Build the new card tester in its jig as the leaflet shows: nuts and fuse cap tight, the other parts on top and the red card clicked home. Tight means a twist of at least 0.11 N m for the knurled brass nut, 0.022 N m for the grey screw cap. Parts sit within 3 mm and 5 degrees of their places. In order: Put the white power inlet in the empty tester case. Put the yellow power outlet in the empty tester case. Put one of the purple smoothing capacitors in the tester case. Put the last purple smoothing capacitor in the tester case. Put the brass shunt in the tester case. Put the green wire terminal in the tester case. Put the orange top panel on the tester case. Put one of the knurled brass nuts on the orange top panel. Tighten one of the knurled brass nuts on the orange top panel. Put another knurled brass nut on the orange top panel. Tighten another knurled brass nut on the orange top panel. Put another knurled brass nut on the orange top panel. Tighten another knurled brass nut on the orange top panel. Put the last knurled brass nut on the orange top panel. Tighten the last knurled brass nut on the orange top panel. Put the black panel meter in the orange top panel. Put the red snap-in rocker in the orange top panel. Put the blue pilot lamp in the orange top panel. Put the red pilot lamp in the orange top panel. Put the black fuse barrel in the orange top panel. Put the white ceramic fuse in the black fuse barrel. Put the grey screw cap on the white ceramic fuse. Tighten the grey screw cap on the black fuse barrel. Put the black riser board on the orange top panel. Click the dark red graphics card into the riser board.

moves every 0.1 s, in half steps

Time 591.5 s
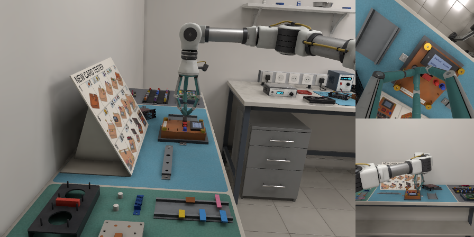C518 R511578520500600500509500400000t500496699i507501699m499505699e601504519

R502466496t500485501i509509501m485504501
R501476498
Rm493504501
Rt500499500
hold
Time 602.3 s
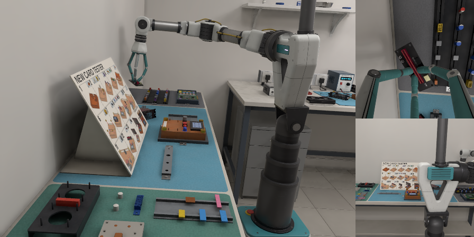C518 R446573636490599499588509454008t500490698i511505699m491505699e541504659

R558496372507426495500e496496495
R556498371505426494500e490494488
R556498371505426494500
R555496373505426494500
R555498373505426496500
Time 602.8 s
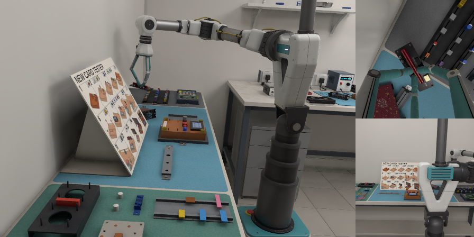C518 R458573609494600500600506508008t500490698i511505699m491505699e539502657

R555498373503426495500
R555496373503426495500
R555496373502426492500
R555498373501426494500e462496451
R555498373501428494500e462492447
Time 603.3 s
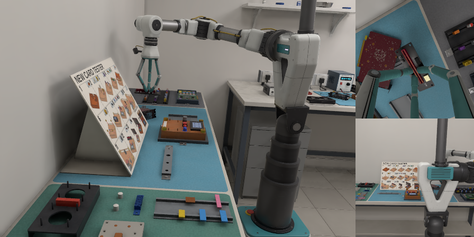C518 R470573582498600500581501559008t500490698i511505699m491505699e532501648

R555496373501428494500
R555496373501426494500
R555498373499426493500
R555498373498426495500
R557496374497428494500
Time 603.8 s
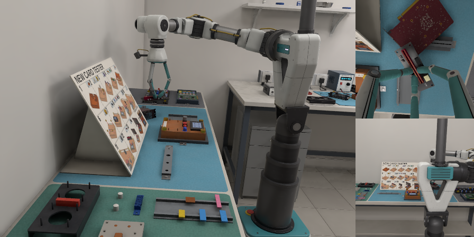C518 R481573555503600501538498593008t500490698i511505699m491505699e523500634

R557498374497426494500
R554498375497426494500
R554498375497426494500
R554498375496428495500e472504402
R553498377494430495500e477504402
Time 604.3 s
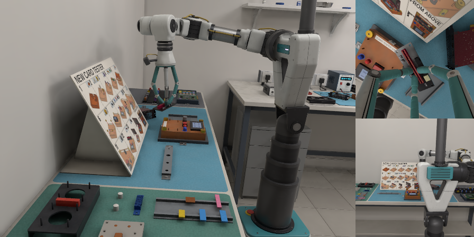C518 R492573531507600501489500599008t500490698i511505699m491505699e515501614

R550502382494432495500
R544514399496442495500
R537530420496454495500
R525538448497470496500
R515536472498482499500
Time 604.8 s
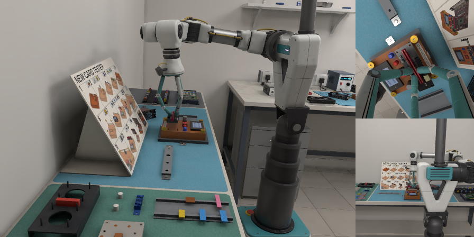C518 R501578510510599502449504586008t500490698i511505699m491505699e512504596

R507524486
hold
hold
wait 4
R500498500
hold
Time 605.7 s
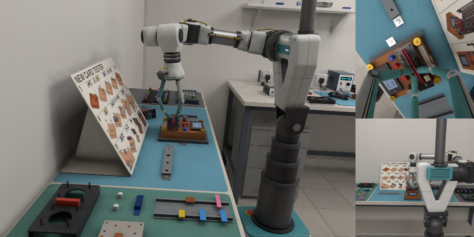C518 R501581509510600501448504585008t500490698i511505699m491505699e512506595

hold
hold
hold
R504502497
R504504497
R504506497
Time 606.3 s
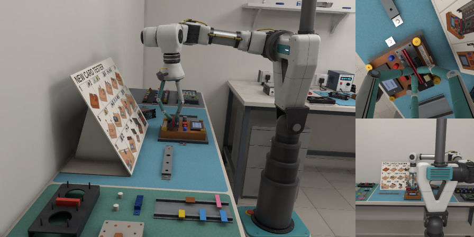C518 R501581509510600501448504585008t500490698i511505699m491505699e512506595

R503504499
R503504499
hold
R503502499
R503502499
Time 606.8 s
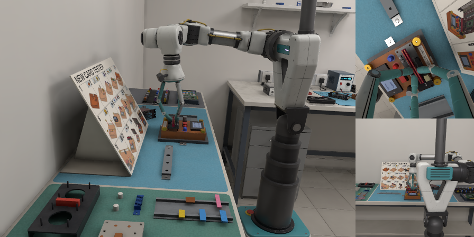C518 R501582509510600501448504585008t500490698i511505699m491505699e512507595

R503506499
R502506496
R502508496
R502506496
hold
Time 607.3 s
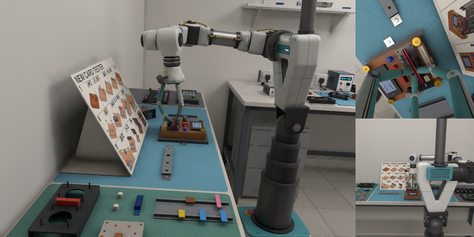C518 R501584509510599502448504585008t500490698i510506699m491505699e512508595

R501502498
hold
hold
R503500499499500506500
R505500498499500511500
R507500499497500514500i489494496m507500499
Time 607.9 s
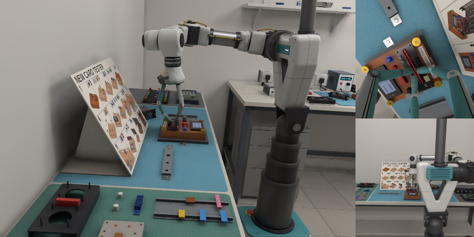C518 R501584509507600501447503585008t500490698i510505699m491505698e512508595

R507500499497502514500t500504499i488494495m508500498
R505504498498500512500m509499498
R503506499
R501512498501500503500i488494496
R501518498
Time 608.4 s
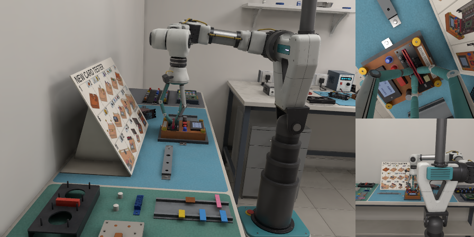C518 R501585509500600500447500585007t500491698i510505699m492505698e512506597

R501524498m509500498
R501530498
R501534498t500505498i490495497m509495497
R501536498
hold
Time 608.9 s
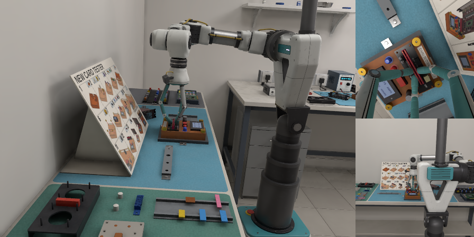C518 R501585509499600499448500585007t500491697i510506697m492505697e512507597

hold
hold
R501528498
R501524498
R501516498
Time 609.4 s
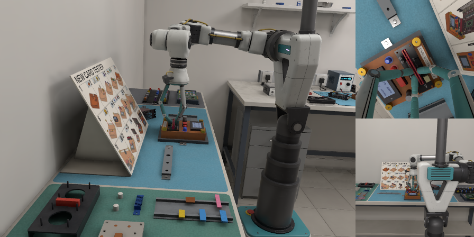C518 R501585509499600499448500585007t500491697i510506697m492505697e512507596

R501508498
R501502498
R501500498
R501500498
R501500498
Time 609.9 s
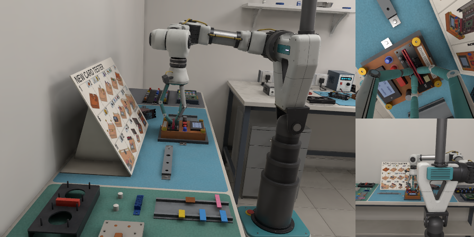C518 R501585509500600500448500585007t500491698i510505698m492504698e512506596

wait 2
Rt500503500i495497499m504498499
Rt500501500i499500500m500501500
Rt500499500i501501500m499501500
Rt500498500i501501500m498501500
Rt500498500i502501500m498501500
Rt500498500i502501500
Rm498501500
Ri502501500
R503494499t500499499m498502500
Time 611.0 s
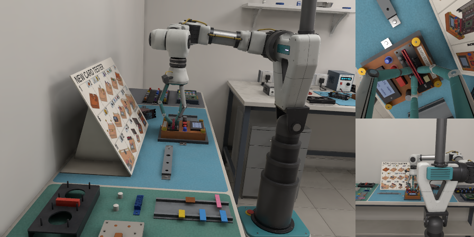C518 R501585509500600500448500585012t500487698i512506698m490505697e512506597

R503482499i502502500m498502501
R503470499i502501500
R502462496i500500501
R504468497t500498501i498499500m501500500
R502480496t500502500i492496498m507497498
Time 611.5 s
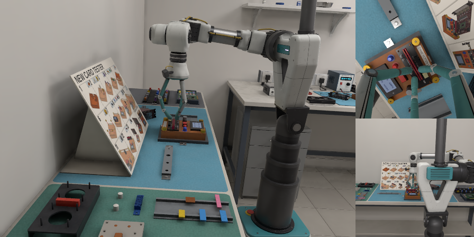C518 R501580509500600500448500585016t500486697i513507699m488507698e512504597

Rt500497502i499500500m500501501
Ri503502502m496502502
Ri506503502m494503502
Ri503502501
R503490499
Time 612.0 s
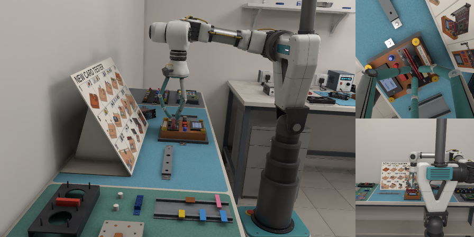C518 R501579509500600500448500585019t500484699i514508700m486508700e512503597

R503472499
R503460499
R503456499
R502468496
R502480496
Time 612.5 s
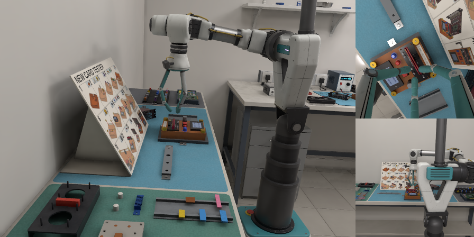C518 R501572509500600500448500585020t500484699i514508700m486508700e513500597

hold
hold
hold
B499500501
B491498507
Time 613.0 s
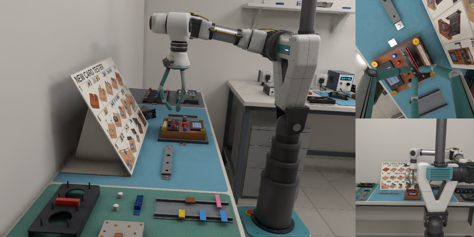C518 R501572509500600500448500585020t500484699i514508700m486508700e513500597

R503498499 B476494518
B461489529
B452485535
B451485536
B458487532
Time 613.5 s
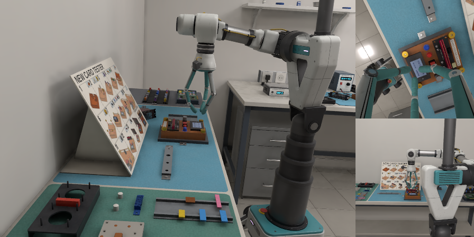C518 R526571504500600500439500579020t500484699i514508700m486508700e526500593

B471492522
B488497510
hold
hold
hold
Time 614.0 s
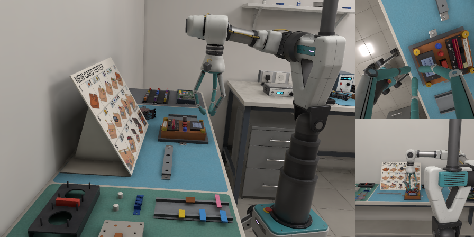C518 R532572502500600500436500577020t500484699i514508700m486508700e531500591

hold
hold
hold
hold
hold
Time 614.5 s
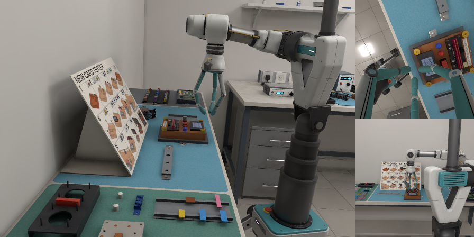C518 R532571503500600500436500577020t500484699i514508700m486508700e531500592

R497484505498496504500t500498500i502501500m498501500
R490472515496490507500
R477472535491478513500t500498500
R461488557486464522500
R441506582482448534500
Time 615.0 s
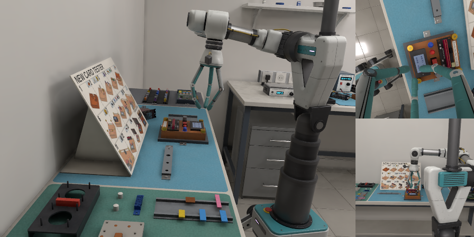C518 R528568507494600495428499570024t500481699i516509700m484509700e531498600

R428516600482438543500
R421522612483432550500
R417526617487430556500
R416528618490430562500e567536686
R414528617495432565500
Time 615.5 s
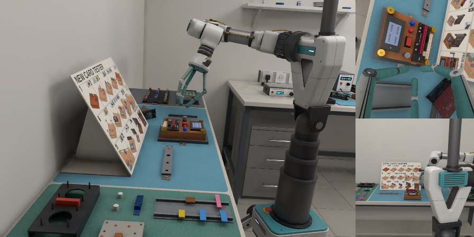C518 R508572529465590473408474530025t500481699i516509700m484509700e539504637

R416528618500434570500
R414530617503438572500
R414532617509444574500
R417530612510450575500
R426528599511458569500
